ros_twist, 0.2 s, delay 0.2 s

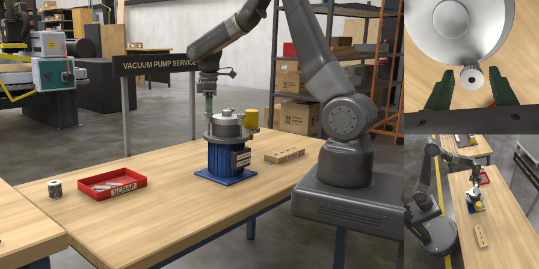R 570 -129 249, 0 0 -100, -55 83 0, 44. Base. Camera -97 1036 514, 50 -83 -25, -86 -51 0

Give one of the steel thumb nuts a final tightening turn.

twist: {linear: {x: -0.004, y: 0.004, z: -0.003}, angular: {x: 0.00, y: 0.00, z: 0.00}}
gripper: {position: 0.044}
cmd_vel: {linear: {x: 0.000, y: 0.000}, angular: {z: 0.00}}
